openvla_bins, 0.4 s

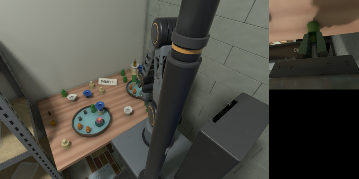R 90 92 905, 12 86 49, 79 -38 49, 15. Base. Camera 704, 4 -76 -65

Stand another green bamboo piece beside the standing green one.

110 110 110 128 128 128 14 128 128 128
